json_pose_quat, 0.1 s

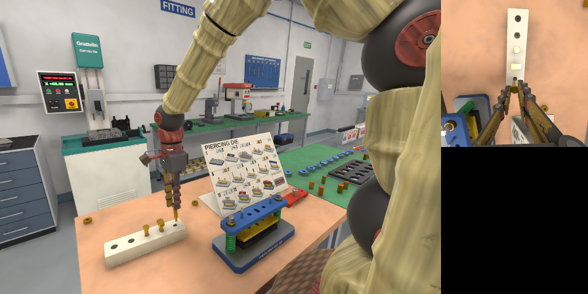R 522 187 133, 1 0 -100, 99 13 1, 16. Base. Camera -44 337 496, 83 -47 -29, -49 -87 1
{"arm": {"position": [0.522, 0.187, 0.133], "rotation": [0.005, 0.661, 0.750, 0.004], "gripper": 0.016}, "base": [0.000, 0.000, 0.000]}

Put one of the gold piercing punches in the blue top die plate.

{"arm": {"position": [0.502, 0.163, 0.165], "rotation": [0.004, 0.662, 0.750, 0.003], "gripper": 0.000}}
